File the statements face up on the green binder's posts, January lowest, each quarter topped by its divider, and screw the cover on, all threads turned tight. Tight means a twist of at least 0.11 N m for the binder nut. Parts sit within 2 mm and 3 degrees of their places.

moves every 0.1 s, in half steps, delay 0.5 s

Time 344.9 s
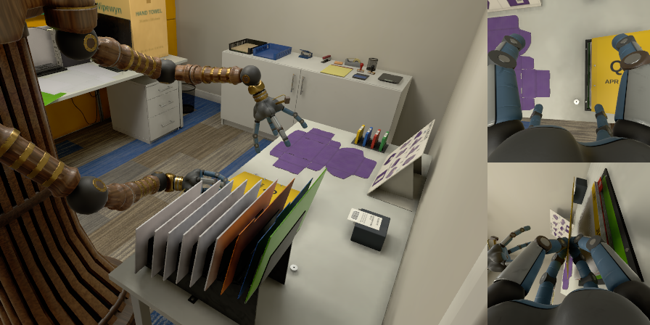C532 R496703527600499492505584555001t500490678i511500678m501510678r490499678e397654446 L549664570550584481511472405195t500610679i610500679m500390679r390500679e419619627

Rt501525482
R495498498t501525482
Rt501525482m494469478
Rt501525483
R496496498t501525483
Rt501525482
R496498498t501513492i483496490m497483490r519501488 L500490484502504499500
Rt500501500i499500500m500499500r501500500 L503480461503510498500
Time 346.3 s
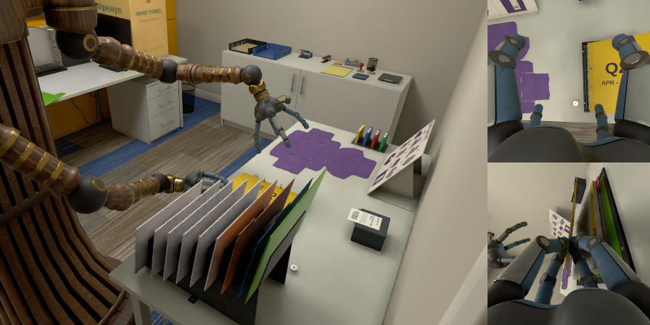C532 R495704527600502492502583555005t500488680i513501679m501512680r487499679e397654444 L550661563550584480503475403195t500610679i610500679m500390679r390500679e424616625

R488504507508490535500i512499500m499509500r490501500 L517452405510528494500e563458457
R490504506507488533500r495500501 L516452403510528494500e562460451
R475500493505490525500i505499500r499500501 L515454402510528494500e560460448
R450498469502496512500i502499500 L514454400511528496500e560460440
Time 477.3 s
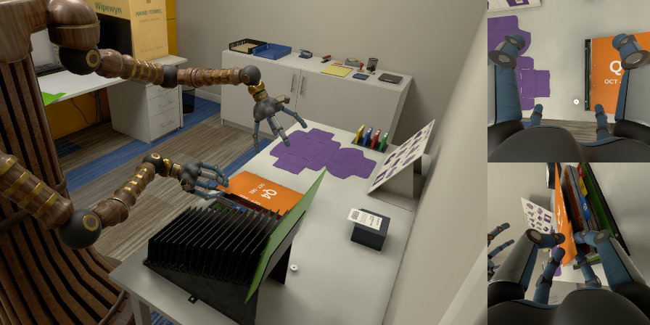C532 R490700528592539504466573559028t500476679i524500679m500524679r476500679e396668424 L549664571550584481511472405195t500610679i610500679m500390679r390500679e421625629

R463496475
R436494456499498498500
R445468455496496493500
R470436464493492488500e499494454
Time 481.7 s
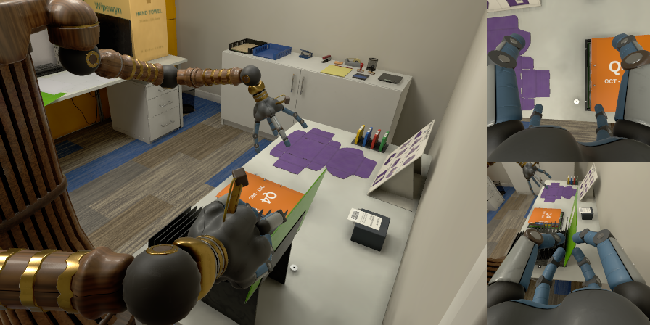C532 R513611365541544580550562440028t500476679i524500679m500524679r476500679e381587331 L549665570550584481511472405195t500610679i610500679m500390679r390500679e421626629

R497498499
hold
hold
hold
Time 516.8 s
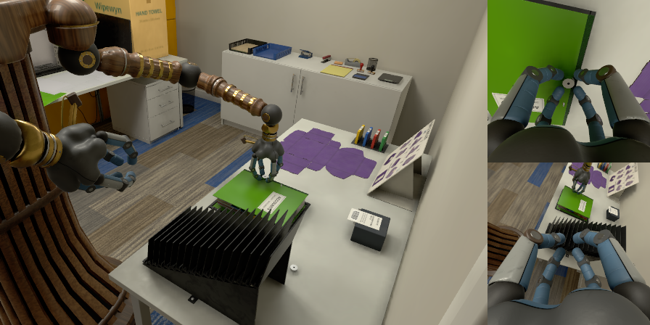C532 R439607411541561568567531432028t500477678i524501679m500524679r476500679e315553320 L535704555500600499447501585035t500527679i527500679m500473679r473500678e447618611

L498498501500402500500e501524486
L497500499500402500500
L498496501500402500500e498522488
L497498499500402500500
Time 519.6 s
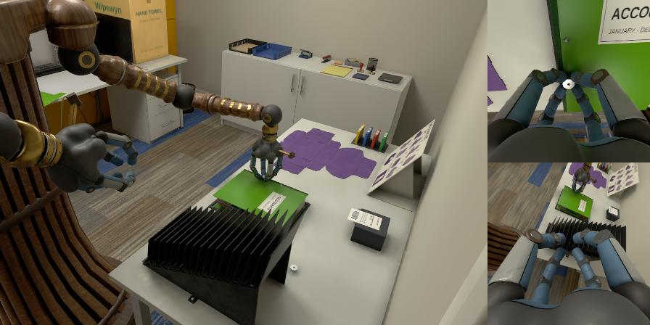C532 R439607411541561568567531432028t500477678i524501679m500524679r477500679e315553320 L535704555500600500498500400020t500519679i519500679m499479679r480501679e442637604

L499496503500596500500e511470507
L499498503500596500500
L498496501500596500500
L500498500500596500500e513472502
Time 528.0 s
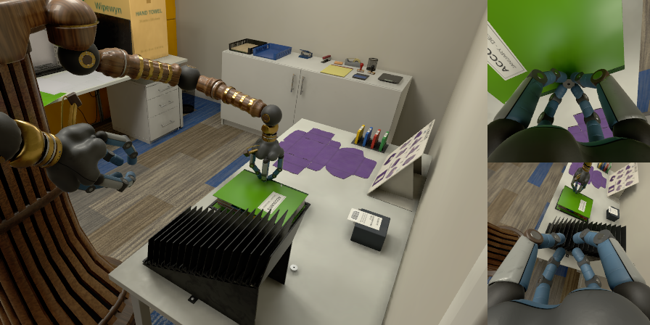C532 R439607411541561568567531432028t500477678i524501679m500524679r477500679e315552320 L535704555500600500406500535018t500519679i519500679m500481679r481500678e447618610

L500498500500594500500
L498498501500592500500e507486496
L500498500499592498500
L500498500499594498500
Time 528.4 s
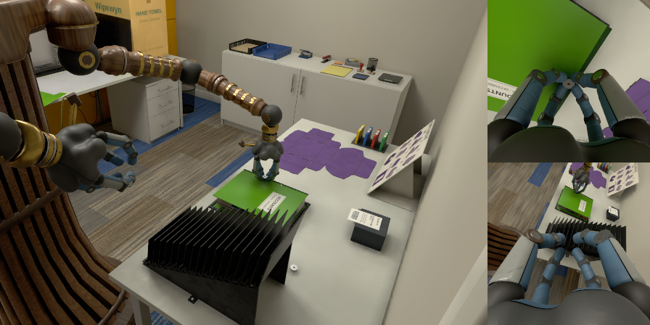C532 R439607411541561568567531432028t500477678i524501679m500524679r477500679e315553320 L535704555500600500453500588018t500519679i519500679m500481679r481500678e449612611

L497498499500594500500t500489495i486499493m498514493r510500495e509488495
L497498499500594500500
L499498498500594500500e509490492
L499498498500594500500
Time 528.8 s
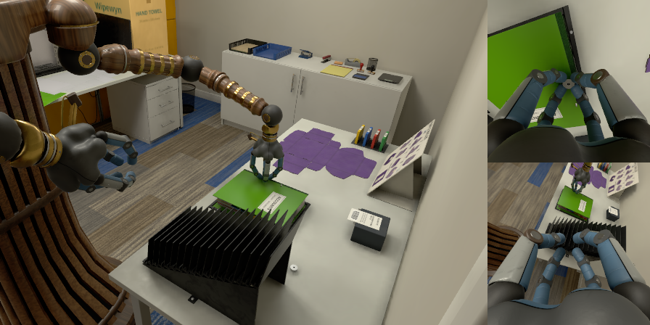C532 R439607411541561568567531432028t500477678i524501679m500524679r477500679e315552320 L535704555500600500522500598018t500518679i519500679m500481679r481500678e450609611

L497498499500594500500e509490492
L497498499500594500500
L497498499500594500500t500490494m500515492e508492493
L497498499500592500500e508488493
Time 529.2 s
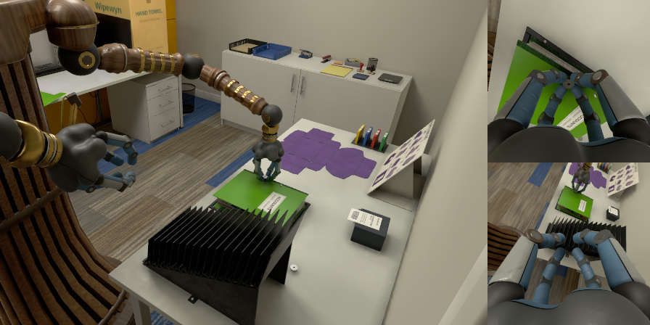C532 R439607411541561568567531432028t500477678i524501679m500524679r477500679e315553320 L535704555500600500581500559018t500518679i519499679m499480679r481500678e451606611

L497498499499574498500t500494497i493500496m500508496r506500497e510478494
L497498499499540498500t500499500i499500500m500501500r501500500
L497498499500512500500t500501500i501500500m500499500r499500500
Lt500501500i501500500m500498500r498500500
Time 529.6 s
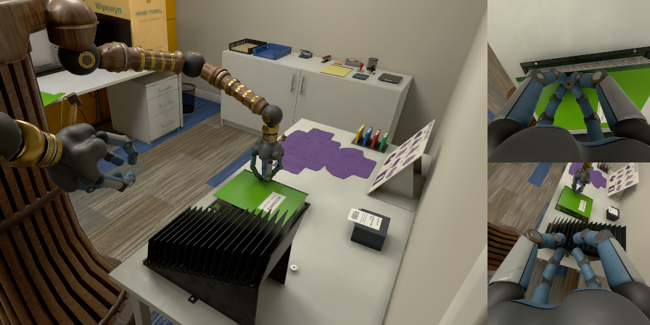C532 R439607411541561568567531432028t500477678i524501679m500524679r477500679e315553320 L535704555500600500600500492018t500518679i519499679m499480679r480500679e452604611

L498500501500482500500t500502499i502500499m500498499r498500499
L498498501500444500500t500502500m500498500r497500500e501504497
L498498501500416500500t500508500i507500500m500494500r493500500
L498496501500408500500t500507500i506500500m501495500r495500500
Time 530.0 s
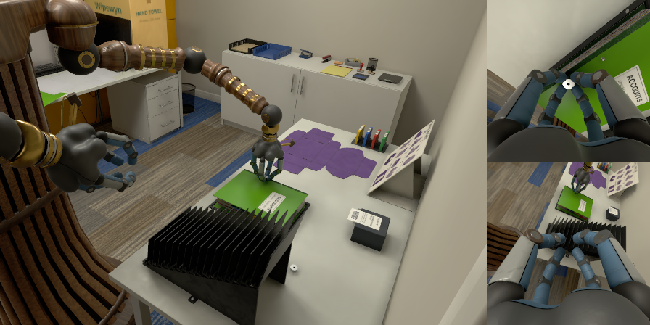C532 R439607411541561568567531432028t500477678i524501679m500524679r477500679e315552320 L535704555500600500590500457021t500519680i520499679m499479680r479500679e453600611

L497498499500406500500r497500500e489548497
L497498499500406500500t500501500e486558496
L496500500500406500500
L498498501500406500500
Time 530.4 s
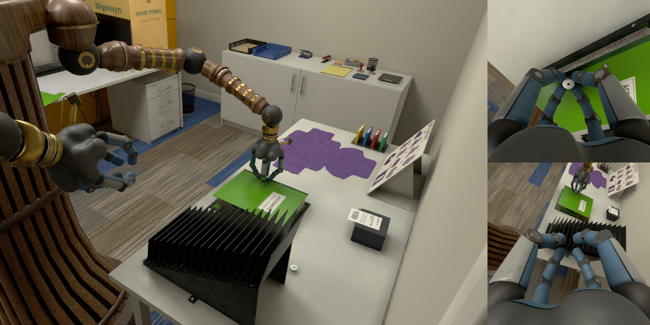C532 R439607411541561568567531432028t500477678i524501679m500524679r477500679e315553320 L535704555500600500600500493028t500523679i523499679m499476679r476500679e452601611

L498498501500408500500e501516493
L497500499500408500500
L499498498502406499500e501516493
L497498499500406500500
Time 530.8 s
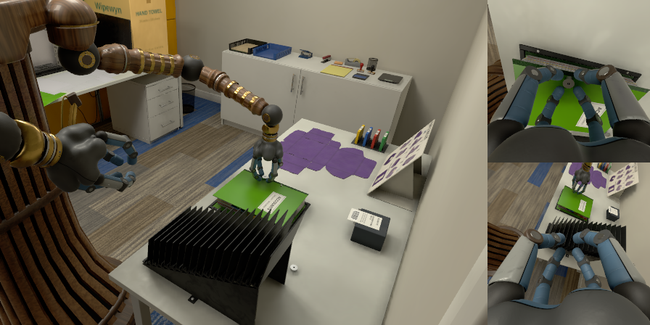C532 R439607411541561568567531432028t500477678i524501679m500524679r477500679e315553320 L535704555500600500580500560036t500528679i527499679m500472679r473500678e450610611

L497498499500408500500e501516493
L498500501500406500500
L499498498500406500500
L497498499500408500500e500518491
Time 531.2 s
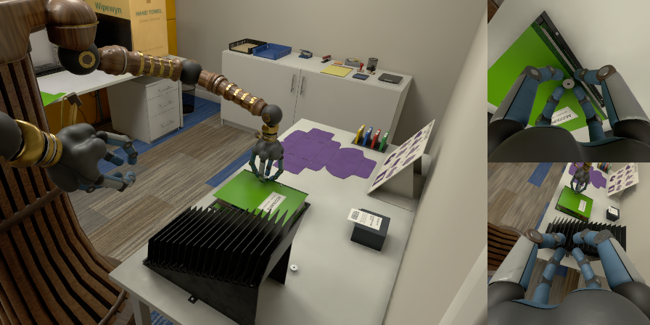C532 R439607411541561568567531432028t500477678i524501679m500524679r477500679e315553320 L535704555500600500521500598036t500528679i527499679m500472679r473500678e448614611

L497498499500406500500
L498498501500404500500e499520489
L498500501500404500500
L497498499500402500500e499522489
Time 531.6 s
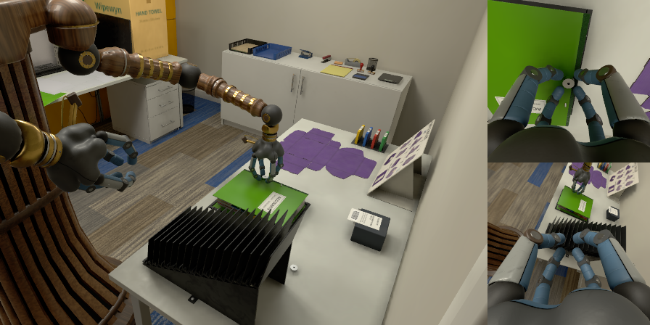C532 R439607411541561568567531432028t500477678i524501679m500524679r476500679e315553320 L535704555500600500451500587036t500528679i527499679m500472679r473500678e447619610

L497498499500402500500
L497498499500404500500
L498498501500402500500e498524488
L497498499500402500500
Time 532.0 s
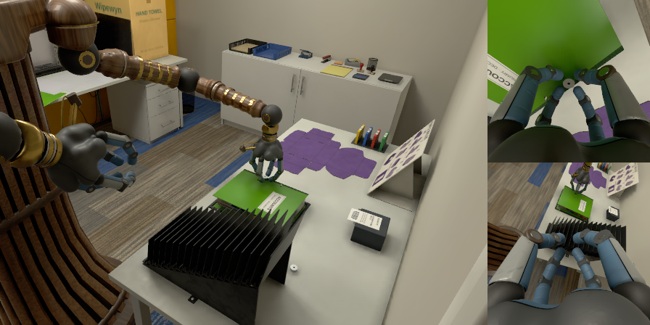C532 R439607411541561568567531432028t500477678i524501679m500524679r477500679e315552320 L535704555500600500406500533036t500528679i527499679m500472679r473500678e446623609

L500498500502402499500e498522485
L499500498502402499500
L497498499500404500500
L496500500500404500500e495528482
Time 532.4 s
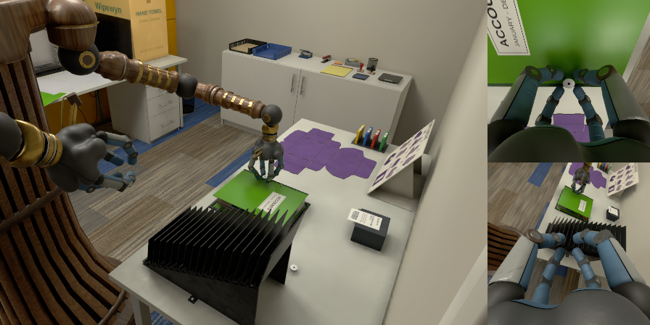C532 R439607411541561568567531432028t500477678i524501679m500524679r476500679e315553320 L535704555500600499408500460036t500528679i527499679m500472679r473500678e444629607

L498498501502402499500
L498498501502402499500t500496500i497501501m500504500r502500501e498526480
L497500499500400500500t500494500i496501501m500506500r504500501
L498498501500406500500t500494500i495500500r505500500e497526479
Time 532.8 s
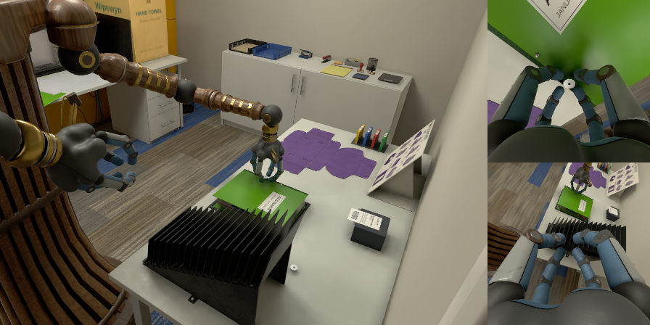C532 R439607411541561568567531432028t500477678i524501679m500524679r477500679e315553320 L535704555500600500460500408036t500528679i527499679m500472679r473500678e443635604

L497498499500440500500t500494499i493500499m500506499r506500499
Lt500494499i494500499m500506499r506500499
L499498498502498499500t500499500i494500500m500505500r505500500
L498498501i499500500m500500499r505500500
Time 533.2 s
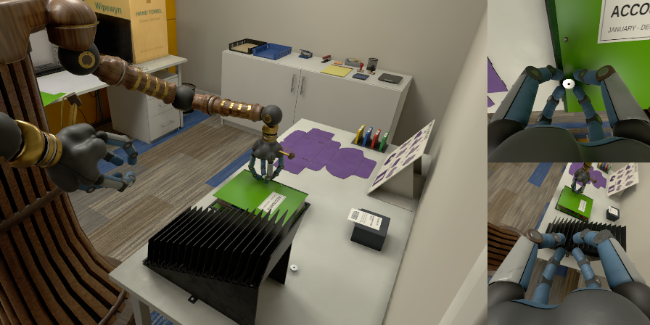C532 R439607411541561568567531432028t500477678i524501679m500524679r477500679e315553320 L535704555500600500534500406029t500524679i526500680m500475679r474500679e441641601

Lt500496498i495500497m500505497r504500497
Lt500492496i490500494m500510494r509500494
Lt500490495i488500493m500512494r510500493
Lr511500494
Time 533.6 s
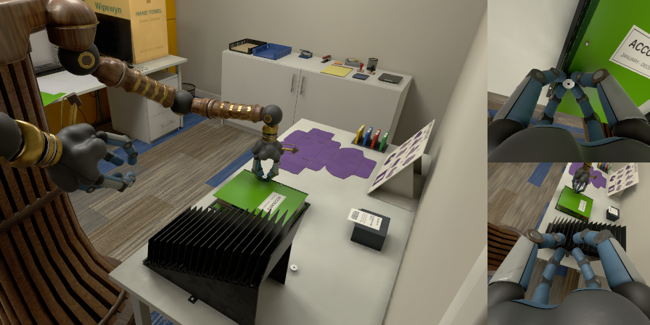C532 R439607411541561568567531432028t500477678i524501679m500524679r477500679e315553320 L535704555500600500558500418020t500520679i520500680m500480680r480500679e441643599

L498496501499522498500
L498496501499564498500m500512494e509478511
L498498501500592500500t500491495i488501494r512500494
L498496501500600500500m502513494e513466515
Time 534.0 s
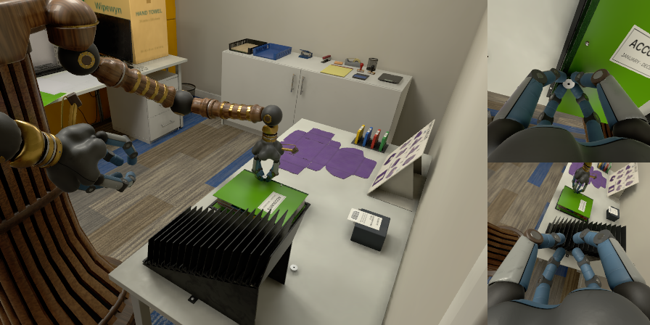C532 R439607411541561568567531432028t500477678i524501679m500524679r477500679e315553320 L535704555500600500557501418018t500519679i519500679m500481678r481500678e441643599

L498496501500598500500r512499494
L498496501500598500500e512466514
L498496501500598500500
L498498501500598500500e512470509
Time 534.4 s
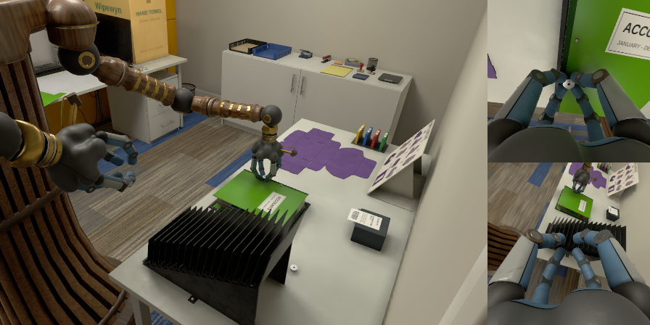C532 R439607411541561568567531432028t500477678i524501679m500524679r477500679e315553320 L535704555500600500520500402018t500519679i519500678m499481678r481501678e441640601

L498496501500598500500
L498496501498596501500e513470506
L498496501498596501500
L498498501500598500500e512472505
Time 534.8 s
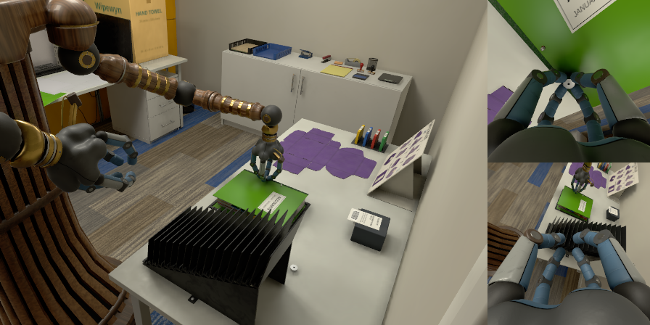C532 R439607411541561568567531432028t500477678i524501679m500524679r477500679e315553320 L535704555500600500447501415018t500519679i519500678m500481679r481501678e443633605

L498496501500598500500
L497496499500598500500e513474502
L500496500500598500500
L498496501500598500500e513476499
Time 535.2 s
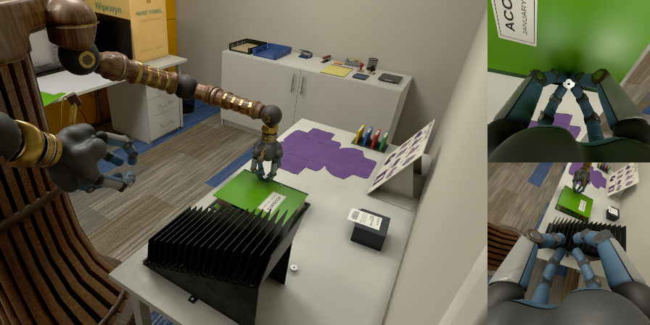C532 R439607411541561568567531432028t500477678i524501679m500524679r477500679e315552320 L535704555500600500404500473018t500519679i519500679m500481679r481501678e444627608

L498496501500596500500
L498496501500596500500e511478499
L498496501500596500500e512470500
L498496501500594500500e517466497
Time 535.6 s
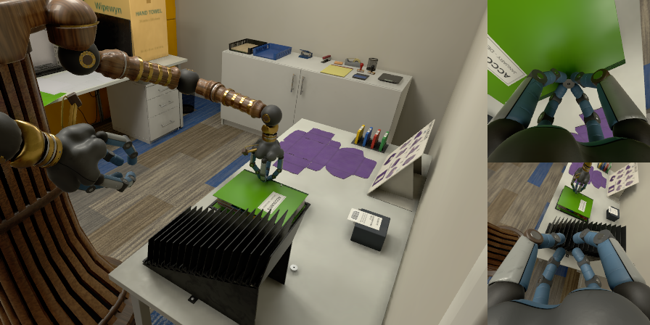C532 R439607411541561568567531432028t500477678i524501679m500524679r477500679e315553320 L535704555500600500411500546018t500519679i519500679m500481679r481501678e446622610

L498496501500594500500e514470497
L498496501500594500500
L498496501500594500500e508480498
L498496501499592498500
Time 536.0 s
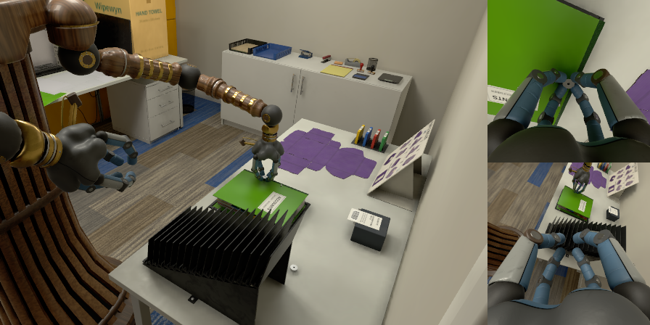C532 R439607411541561568567531432028t500477678i524501679m500524679r477500679e315552320 L535704555500600500465500594018t500519679i519500679m500481679r481500678e448616611

L498496501499592498500
L498496501502594499500e509484495
L498496501502594499500
L498496501500592500500
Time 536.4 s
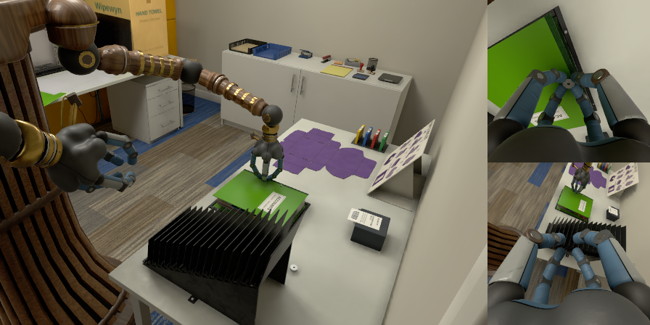C532 R439607411541561568567531432028t500477678i524501679m500524679r477500679e315553320 L535704555499600500535501594018t500519679i519500679m500481679r481500678e450611611

L498496501500592500500e507486496
L498496501500594500500i488502493
L498496501500594500500e507480496
L498496501499582498500t500494497i492501496m501509496r508499496e512478493
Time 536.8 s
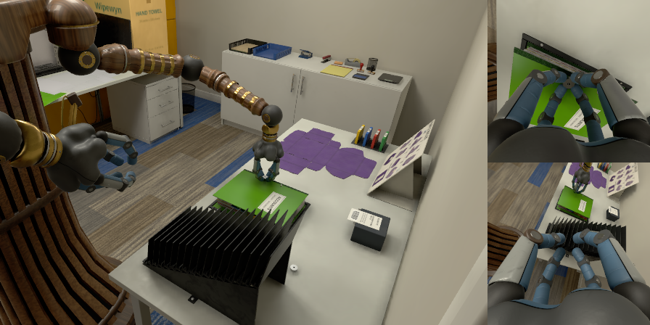C532 R439607411541561568567531432028t500477678i524501679m500524679r477500679e315553320 L535704555500600500588500548018t500519679i519500679m500481679r481500678e450608611

L499496498499546498500t500499499i498500499m500502499r502500499
L499496498500514500500t500501500i501500500m500499500r499500500
L498496501500502500500t500501500i502500500m500499500r499500500
L498498501500490500500t500502500i502500500m501498500r498500500
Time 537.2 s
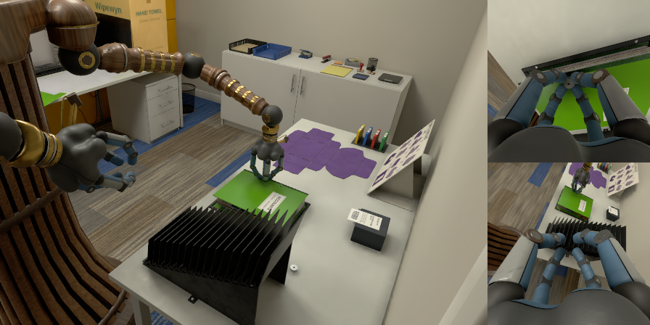C532 R439607411541561568567531432028t500477678i524501679m500524679r477500679e315553320 L535704555499600500598501479018t500519679i519500678m500481679r481500678e451604611

L497498499499454498500t500502500i503500500m501498500
L497498499499420498500t500506499i506500500m500494499r494500499
L497498499500408500500t500505500
L497500499501406502500t500504500i504500500m500496500r496500500
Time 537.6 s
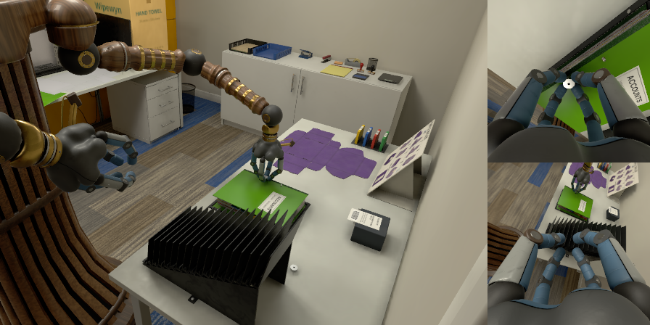C532 R439607411541561568567531432028t500477678i524501679m500524679r477500679e315552320 L535704555500600500591500459022t500520679i520500679m499479679r479501679e452602611

L497500499500406500500
L498498501500408500500e502512495
L498496501500408500500
L497498499500406500500
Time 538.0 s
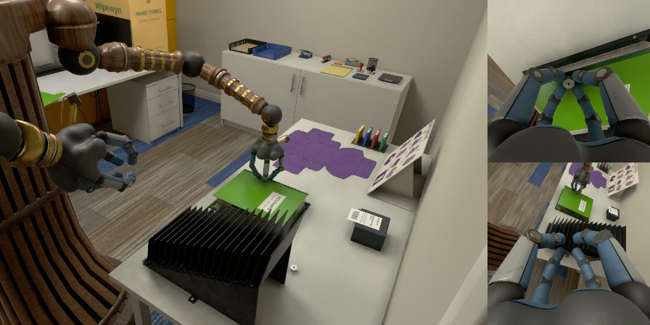C532 R439607412541561568567531432028t500477678i524501679m500524679r477500679e315552320 L535704555500600500600500508031t500526679i525500679m500475678r474500678e451605611

L497500499500406500500e502518492
L498498501500406500500
L497498499500408500500e502510495
L497500499500408500500
